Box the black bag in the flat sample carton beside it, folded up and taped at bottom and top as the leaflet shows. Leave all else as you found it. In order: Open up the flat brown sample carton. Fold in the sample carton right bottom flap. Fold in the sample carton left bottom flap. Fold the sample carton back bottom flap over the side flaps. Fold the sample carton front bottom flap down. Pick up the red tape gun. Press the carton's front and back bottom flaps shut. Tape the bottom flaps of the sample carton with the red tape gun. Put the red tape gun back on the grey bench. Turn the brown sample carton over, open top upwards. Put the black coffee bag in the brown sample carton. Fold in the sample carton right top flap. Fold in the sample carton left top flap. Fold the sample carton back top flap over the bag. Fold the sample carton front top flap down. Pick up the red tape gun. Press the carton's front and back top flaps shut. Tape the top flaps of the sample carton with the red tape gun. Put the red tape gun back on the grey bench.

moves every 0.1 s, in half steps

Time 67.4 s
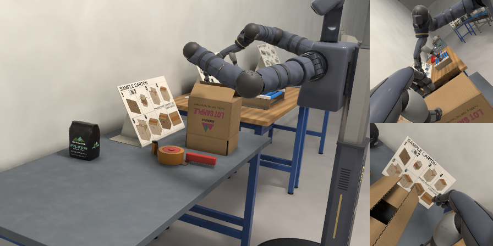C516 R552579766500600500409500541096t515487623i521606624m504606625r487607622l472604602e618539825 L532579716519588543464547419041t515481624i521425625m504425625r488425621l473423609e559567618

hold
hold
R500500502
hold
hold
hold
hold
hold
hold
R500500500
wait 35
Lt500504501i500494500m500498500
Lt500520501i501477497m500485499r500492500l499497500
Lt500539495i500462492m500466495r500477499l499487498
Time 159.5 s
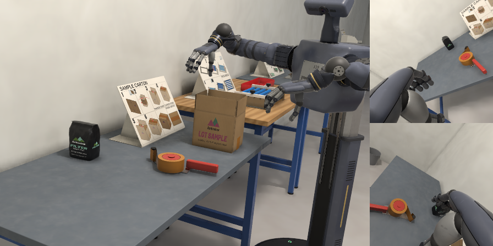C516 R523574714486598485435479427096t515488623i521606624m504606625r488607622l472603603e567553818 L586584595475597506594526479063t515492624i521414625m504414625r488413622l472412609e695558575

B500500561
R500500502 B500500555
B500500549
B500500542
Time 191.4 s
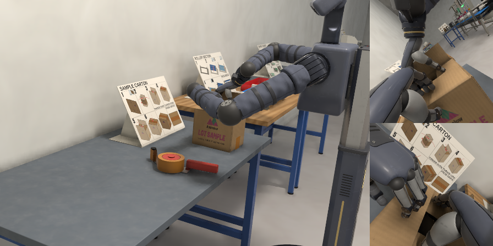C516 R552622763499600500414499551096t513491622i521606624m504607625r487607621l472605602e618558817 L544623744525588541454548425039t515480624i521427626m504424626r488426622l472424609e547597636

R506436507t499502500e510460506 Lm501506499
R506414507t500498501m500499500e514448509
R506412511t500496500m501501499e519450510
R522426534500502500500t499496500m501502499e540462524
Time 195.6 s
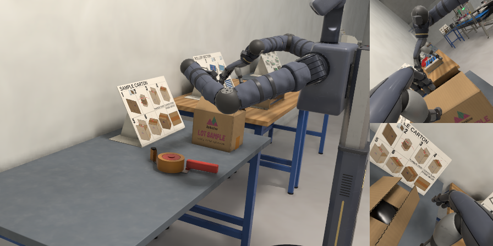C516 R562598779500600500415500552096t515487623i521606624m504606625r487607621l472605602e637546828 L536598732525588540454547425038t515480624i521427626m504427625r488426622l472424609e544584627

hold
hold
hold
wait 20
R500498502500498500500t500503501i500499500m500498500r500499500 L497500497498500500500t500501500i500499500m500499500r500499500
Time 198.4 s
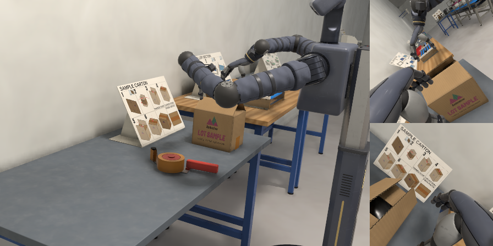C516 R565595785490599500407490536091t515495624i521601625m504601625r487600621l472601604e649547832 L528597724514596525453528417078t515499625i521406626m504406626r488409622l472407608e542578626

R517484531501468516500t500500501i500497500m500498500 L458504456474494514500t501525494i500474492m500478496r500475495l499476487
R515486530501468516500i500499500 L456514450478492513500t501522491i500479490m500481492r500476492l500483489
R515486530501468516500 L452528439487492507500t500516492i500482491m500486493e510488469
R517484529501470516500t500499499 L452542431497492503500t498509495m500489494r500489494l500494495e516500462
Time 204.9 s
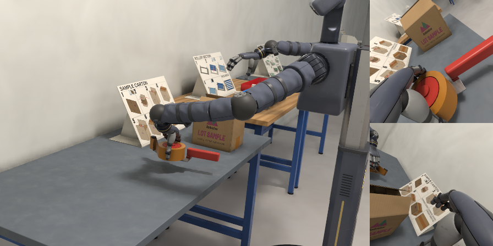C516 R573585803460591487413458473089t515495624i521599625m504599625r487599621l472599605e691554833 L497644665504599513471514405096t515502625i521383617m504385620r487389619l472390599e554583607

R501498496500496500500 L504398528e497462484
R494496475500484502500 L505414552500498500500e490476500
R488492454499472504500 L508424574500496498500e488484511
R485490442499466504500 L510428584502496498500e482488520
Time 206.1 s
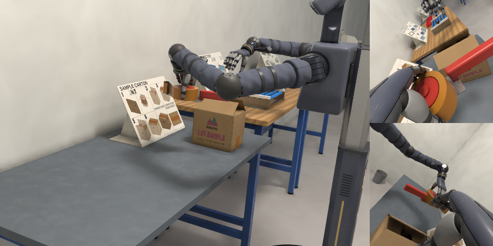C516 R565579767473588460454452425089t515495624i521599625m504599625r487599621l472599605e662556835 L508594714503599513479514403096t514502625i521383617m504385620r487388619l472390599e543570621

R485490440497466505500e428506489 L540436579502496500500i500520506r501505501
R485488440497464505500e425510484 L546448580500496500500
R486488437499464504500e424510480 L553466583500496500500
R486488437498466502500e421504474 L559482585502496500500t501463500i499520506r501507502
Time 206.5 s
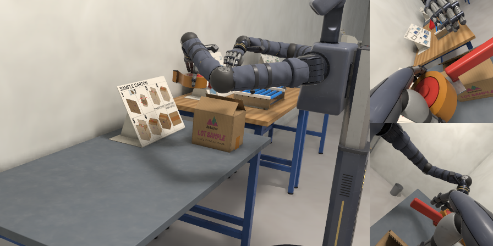C516 R562577753482586453478450417089t515495624i521599625m504599625r487599621l472599605e645558832 L519585732503599513482514403096t514502625i521384617m504385620r487389618l472390599e538566632

R487490441498468502500e426510471 L559492581502496500500
R492494465498480502500e453512480 L535496550
Re486510493 L511496514
R502498500 L502498498
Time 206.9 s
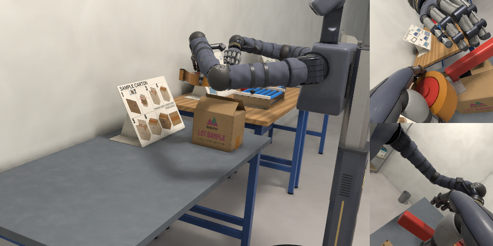C516 R560575747487586450489449415089t515495624i521599625m504599625r487599621l472599605e635560828 L525585741503599513483514402096t514502625i521384617m504385620r487389619l472390599e536566639

hold
Lt502463500i499519506
R500500500
R497520488
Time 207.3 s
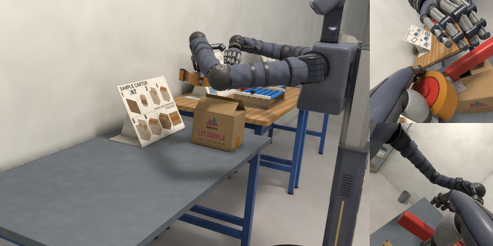C516 R560576747487586450488449415089t515495624i521599625m504599625r487599621l472599605e635560828 L525585741503599514483514402096t515502625i521384617m504385620r487389619l472390599e536566639

R493558469 L502496500
R488586455e476536485
R487592452e476538483
R489578459
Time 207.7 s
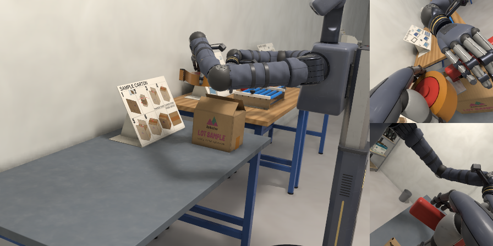C516 R558594738488586450488449415089t515495624i521599625m504599625r487599621l472599605e630567825 L525585741503599514483514402096t515502625i521384617m504385620r487389619l472390599e536566639

R493556469
R498532482
R501512494
hold
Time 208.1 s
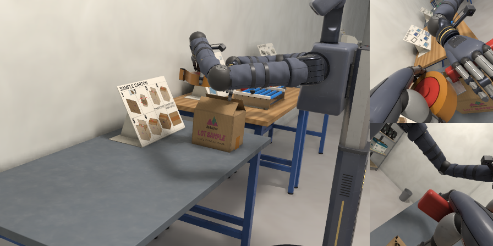C516 R557600734487586450488449415089t515495624i521599625m504599625r487599621l472599605e628572823 L525585741503599514483514402096t514502625i521384617m504385620r487389619l472390599e536566639

hold
Ri500491501m500485501r500485501l500491504
Ri501482502r499482501l497485506
Ri502483502m499489503r497483501l497483505
Ri502482500m500483497r498482498l498483504
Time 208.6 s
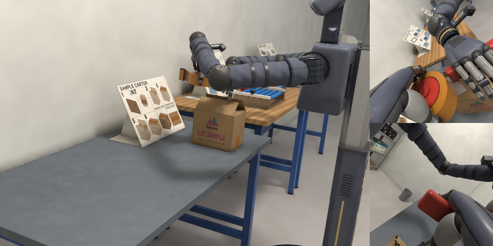C516 R557600734487586450488449415074t515495624i522584627m504585626r486583622l469586610e628572823 L525585741503599514483514402096t514502625i521384617m504385620r487389619l472390599e536566639

Ri501482498m501483496r500483497l499483502
Ri500482497m501483496r502483496l501484501 Lt503463500i498518506r501507503
Ri499483496m501484494r502484495l504485500
Ri499483494m500485493r502485494l506485498
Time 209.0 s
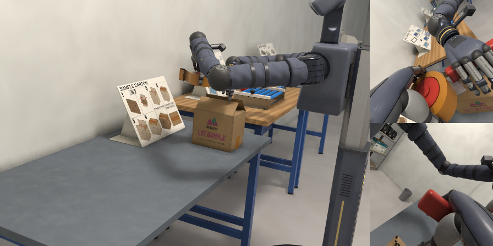C516 R557600734487586450488449415054t515495624i523562625m504566622r487562618l470566612e628572823 L525585741503599514483514402096t514503625i521384617m504385620r487389619l472390599e536566639

Ri498484493m500485492r502485493l506486497 Lr501502501
Ri498484492m500486491r502486492l505486496
Ri498485491m501487490r502487491l505486495
Ri498487490m501488489r502488490l505487494
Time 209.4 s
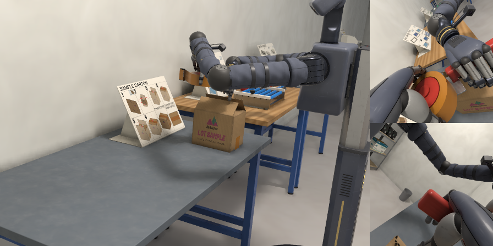C516 R557600735487586450488449415034t515495624i520542615m504547611r489544609l477548608e628572823 L525585741502599514483514402096t515502625i521384617m504385620r487388619l472390599e536566639

Ri499491492m501489489r502489489l505487493
Ri499495493m500490488r501490489l505490493
Ri500497495m500491488r501491488l505489491
Ri500498495m500492487r501492488l505492492
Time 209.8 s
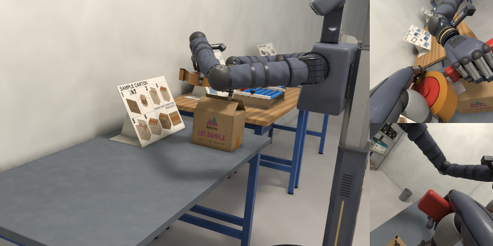C516 R557600734487586450488449415023t515495624i519533605m505534596r491531595l481533600e628572823 L525585741503599514483514402096t515502625i521384617m504385620r487388619l472390599e536566639

Ri500498495m500494487r501493487
Rt502510501i500498495m500496490r501495489
Rt504528500i500498495m500499492r500498491
Rt504535502i500499495m500501494r500500493
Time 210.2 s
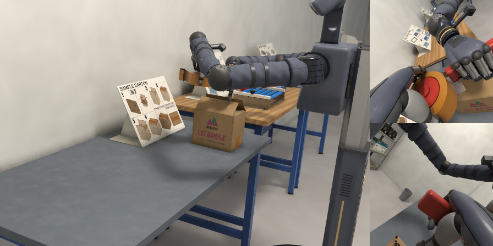C516 R557600734487586450488449415009t516504625i519530599m505528582r492524581l483528594e628572823 L525585741502599514483514402096t515502625i521384617m504385620r487388619l472390599e536566639

Rt504537499i500499495m500502495r500501494
Rt505538491i499500495m500502495r500501494
R502500498500500500500t503541483i499499494m500502495r500501495
Rt500538484i499497493m500502495r499502495l503499499 L500496500502498500500
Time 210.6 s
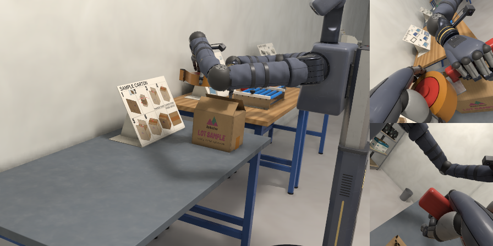C516 R557600734487586451489450414000t519534624i519535597m505531578r492526574l483528594e628572823 L525585741503599513482513402096t514502625i521384617m504385620r487388619l472390599e536566639

Rt499531487i499495491m500502495r499502495l503498498
Rt499525489i499493489m500502494r499502495l504497496 L502496500
Rt501524490i499493489r499502494
Ri499493489m501500492l503498497 Lt505464500i498518505r500504501
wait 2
Ri499493489 L502500500t503480502i499509504m500507501r500502501
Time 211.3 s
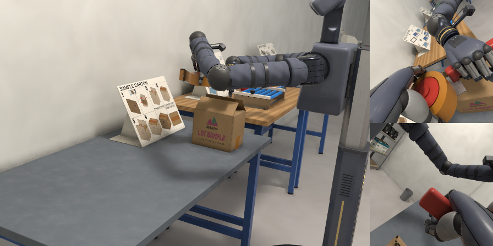C516 R557600734487586451489450414000t518542620i520538593m505533576r491527572l483526593e628572823 L525585741503599513482513402096t514503625i521384617m504385620r487389619l472390599e536566639

Lt500498500i500501500m500501500r500500501
Ri499493489 Lt500501499i500498499m500498499r500498499l500499499
Ri500494489 Lt500502499i500497498m500497498r500497498l500497498
Rt501520492 Lt500503498i500496497m500496497r500496497l500496496
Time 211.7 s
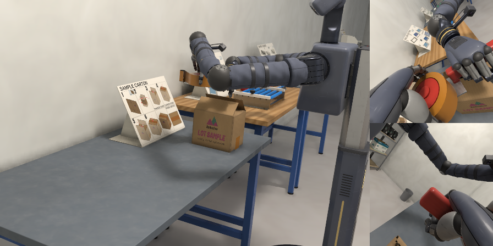C516 R557600734488586451489449415000t518544620i520539591m505533576r491527572l483526593e628572822 L525585741503599514483514402096t513505624i521381615m504382618r487386618l472390598e536566639

Ri499494489 Lt500507498i500494496m500495496r501493495l501495496
Ri499494489 Lt503516494i500496498m500495496r500493495l500492493
Lt503517493i500499500r500495496l499493494
R500496502 Lt502514494i500503503m500501501
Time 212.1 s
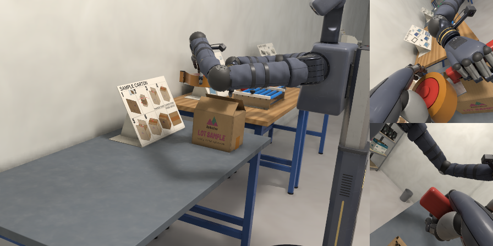C516 R557600734488586450488449415000t518545619i520539588m505533576r491527572l483526593e628572822 L525585741503599514483514402096t516521618i521377613m504377614r487379613l472382592e536566639

Lt498507496i500503502l500499499
Lt499504498
hold
Lt501501499
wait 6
Rt492511497i500495489m500501493r500502495l500506502 L502498498
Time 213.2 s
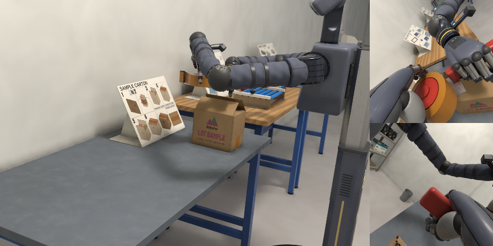C516 R557600734489586450488449415000t518545619i520539588m505533576r491527572l483526593e628572822 L525585741503599514483514402096t515526614i521380615m504379616r487379612l472382591e536566639

Rt494516495
Ri500495489r500502494
Rt499518493i500498491r500501494l502502500
Rt501517493i500498491l502502499
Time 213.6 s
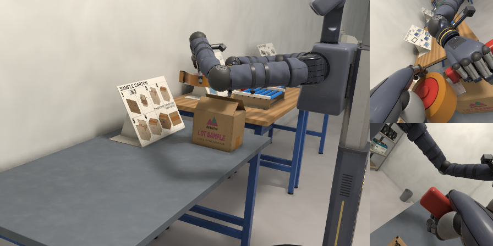C516 R557600734488586450488449415000t514545620i520536578m505535576r491528573l481532595e628572822 L525585741503599514483514402096t515526614i521380615m504379616r487379612l472382591e536566639

Ri500499492
Ri500499492l501502500
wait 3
Rl501502500
R502496500l501503500
R502494500l500504500
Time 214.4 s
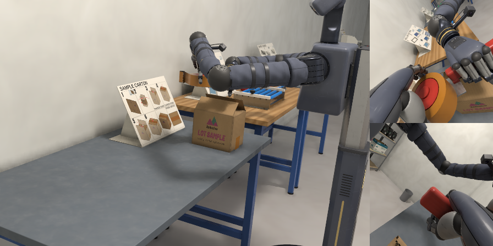C516 R557600734488586450488449415000t515547619i520536576m505535576r491528573l480535595e628572823 L525585741503599514483514402096t515526614i521380615m504379616r487379612l472382591e536566639

hold
Rl500503500
hold
B499500500
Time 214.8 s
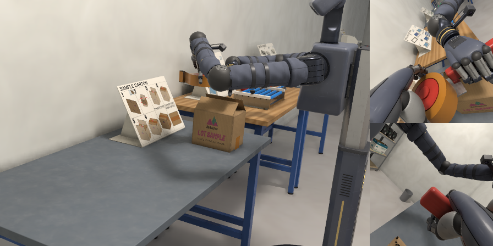C516 R557600734488586450488449415000t515547619i520536576m505535576r491528573l480539595e628572823 L525585741503599514483514402096t515526614i521380615m504379616r487378612l472382591e536566639

B491500498
B476500496
B461500493
B452500492
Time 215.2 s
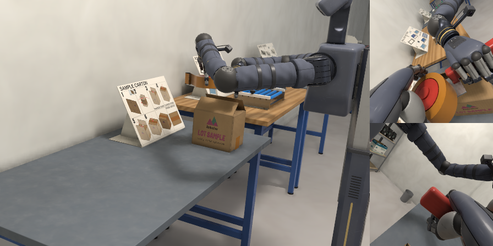C516 R566601731489586450486449415000t515547619i520536576m505535576r491528573l480539595e638572818 L535586738504599513482514403096t515526614i521380615m504379616r487378612l472382591e544566635

L521490491501500504500 B451500491
B457500492
B468500494
R482504510 B484500497
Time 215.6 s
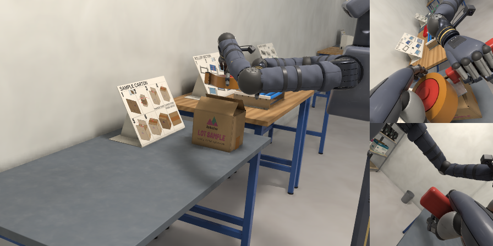C516 R586599723486586451485449415000t515547619i520536576m505535576r491528573l480539595e657572810 L555584730502599514480514403096t515526614i521380615m504379616r487378612l472382591e560566629

hold
hold
hold
R509494496
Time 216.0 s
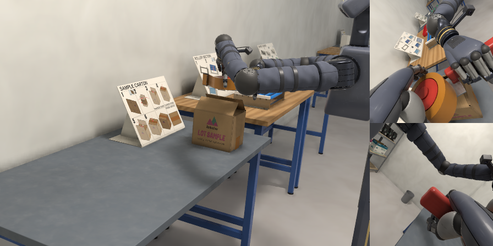C516 R584600724487586450485449415000t515547619i520536576m505535576r491528573l480539595e658572809 L553585732503599514480514403096t515526614i521380615m504379616r487378612l472382591e560566629

R508496498501500506500 L505496497
R500498502
hold
R498498500503500503500
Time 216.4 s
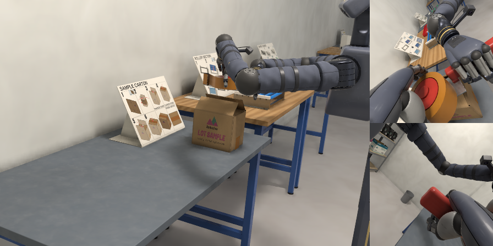C516 R584600724486586450485449415000t515547619i520536576m505535576r491528573l480539595e658572810 L553585732503599514480514403096t515526614i521380615m504379616r487378612l472382591e560566629

hold
R504496499501500504500 L503496497t500498502i500502502m500503502r500502502l500503503
L502478500t500491506i500510507m500511507r500511507l500510509
L500452502t500488507i500512508m500512508r500512508l500511509
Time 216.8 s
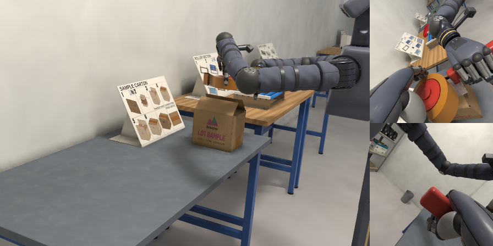C516 R584600724486586451485449415000t515547619i520536576m505535576r491528573l480539595e658572810 L553582731503599514480514403096t515522618i521384619m504385620r487384616l472388597e560565629

L500438502i500513508m500512507r500512507l500511508
L500438498t500494503i500514505m500512503r500512504l501509506
L484460473502494500500i500514503m500512501r500512502l501510506
L463490443504488499500t500494503i500512501m500512500r500511500
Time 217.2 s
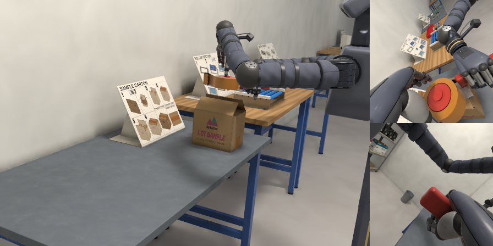C516 R584600724486586450485449415000t515547619i520536576m505535576r491528573l480539595e658572810 L550571728502599515483515403096t515514622i521403627m504400625r487400622l472400605e560561630

L449504425506486501500t500489502i500507499m500512500r500512500l500507503
L446508422506486501500t500489502i500502499m500505500r500505500l500507503e518508431
L447506426504484499500t500488501i500504500m500505500r500505500l500502501e519504437
R500496502 L450506429504484499500t500491500r500503500l500503501e520504442
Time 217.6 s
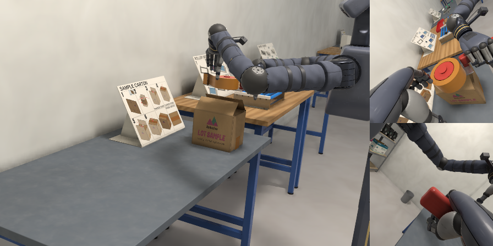C516 R584600724486586451485449415000t515547619i520536576m505535576r491528573l480539595e658572810 L538573711501598519495519402076t515500625i521409625m504409625r487408622l472406607e563562615

R496480509491504504500 L450506429506486501500t500497499i500501500m500501500l500502501e523506444
R487458515475512506500 L447506427506486501500t500490501i500509500m500505500e523500446
R482448520468514505500e525546501 L447506426504484499500t500498500i500501500m500501500e522502452
R482448522467514507500e521558493 L450504429504484499500t500488500i500506500m500504500e522504460
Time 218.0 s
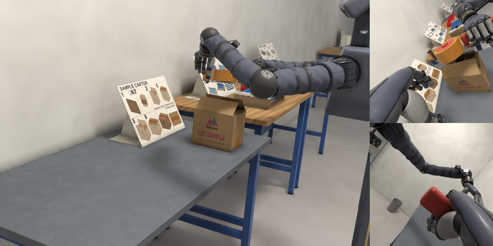C516 R580591727480575437480434428000t515547619i520536576m505535576r491528573l480539595e662578810 L526574695498597523506523403065t515493625i521414626m504412625r487410622l472408608e568563603

R482448520467514507500e520562488 L467504454t500503499i500496500m500498500
R483450518468514505500e516566480 L490500482
R483448518466514505500e511564475
R482450520467514507500e510564471 L502500500500498500500
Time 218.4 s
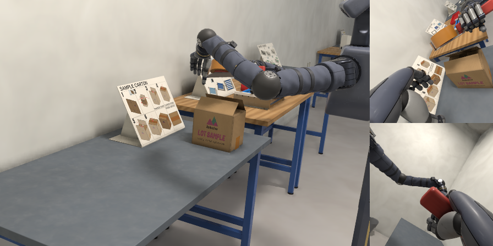C516 R576579731471555422475417451000t515547619i520536576m505535576r491528573l480539595e665591806 L523575691498597524508524403069t515495625i521411626m504411625r487410622l472409608e570563600

R481450518469514507500e505558468
R483450516468516505500l500501500e503552467
R483448514468514505500l500503500e500550463
R483448516469514507500r500501494l499503500e495548458
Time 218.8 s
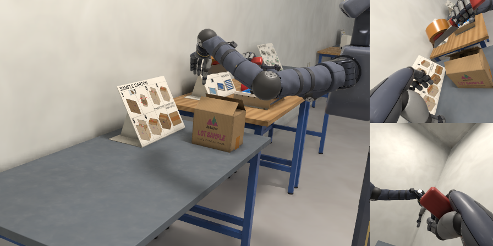C516 R571567734460533414472407477000t515547619i520536576m505535576r491528573l479541595e666604798 L523575691498597524509524403070t515496625i521411626m504411625r487410622l472409608e570563600

R483450516469514507500l499503500e492546455
R483450514468514505500l499502500e491540459
R483450514468514505500l499503500e489534459
R483448514469514507500e485534450
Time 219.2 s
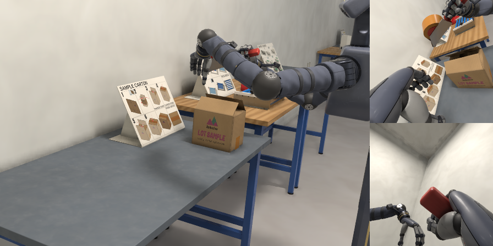C516 R567556738450509414473404505000t515547619i520536576m505535576r491528572l477544595e664612789 L523575691498597524509524403070t515496625i521411626m504411625r487410622l472409608e570563600

R482448512469514507500e482532445
R482450512468516505500e481526449
R482450512468516505500e479522451
R484448512468514505500e476518448
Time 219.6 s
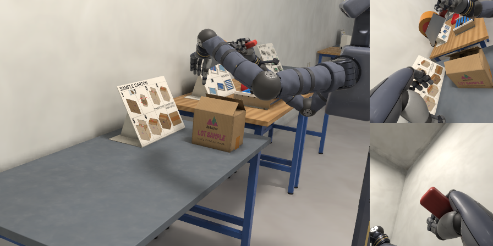C516 R562544742441486421478408533000t515548619i520536576m505535576r491528572l477545595e659618778 L523575691498597524509524403070t515496625i521411626m504411625r487410622l472409608e570563600

R484448512468514505500e472514445
R482448512470514504500e468510439
R482448510470514504500
R480450511470514504500
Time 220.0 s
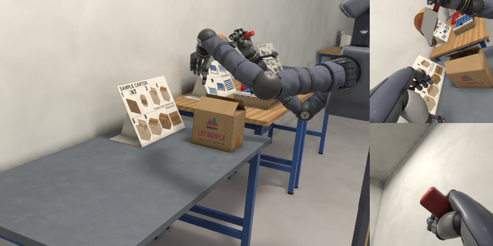C516 R557532745433466434484420557000t515548619i520536576m505535576r491528572l477545595e652621764 L523575691498597524509524403070t515496625i521411626m504411625r487410622l472409608e570563600

R463464518472512496500
R438482528479508486500
R422496535483504479500
R411506542484502473500 L503500503
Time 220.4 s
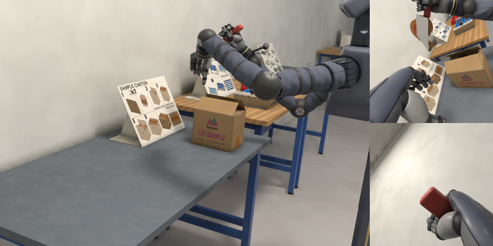C516 R542529752426464444478434572000t515548619i520536576m505535576r491528572l477545595e644616759 L523575691498597524509524403070t515496625i521411626m504411625r487410622l472409608e570563600

R407508541485500470500 L520516524502496502500
R407508541487500468500e471424584 L541534548507490503500
R408506540487500468500e473408592 L554542560509486502500
R410506548485502470500e472396580 L559542563509484502500
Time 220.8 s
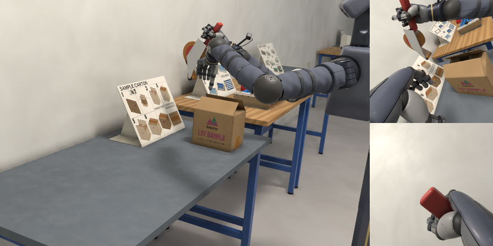C516 R521532761419475447464451579000t515548619i520536576m505535576r491529572l477545595e636601773 L531582702494596528517529406070t515496624i521411626m504411625r487410622l472409608e571566598

R408508547485502468500e471384564 L559544563511484502500
R410508546487502468500 L554544560511486502500
R440504534493502479500 L537528539506490501500
R479498517498502490500 L516510515
